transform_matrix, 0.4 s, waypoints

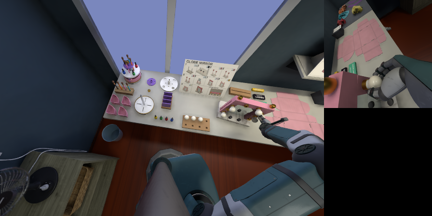R 685 338 181, 35 81 -46, 56 -58 -60, 28, tips 15 24 124, 24 67 126, 6 67 125. Base. Head 80 67. Camera -51 230 913, 7 39 -92, 99 -17 0
matrix: 0.753 0.557 0.351 0.685 0.047 -0.578 0.814 0.338 0.657 -0.596 -0.462 0.181; gripper: 0.028; thumb: 0.015 0.024 0.124; index: 0.024 0.067 0.126; middle: 0.006 0.067 0.125
base: 0.000 0.000 0.000
head: 1.398 1.169

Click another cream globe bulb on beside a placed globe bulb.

matrix: 0.747 0.561 0.355 0.683 0.049 -0.579 0.814 0.335 0.663 -0.591 -0.460 0.181; thumb: 0.015 0.022 0.124; index: 0.024 0.068 0.126; middle: 0.007 0.067 0.125
head: 1.397 1.169
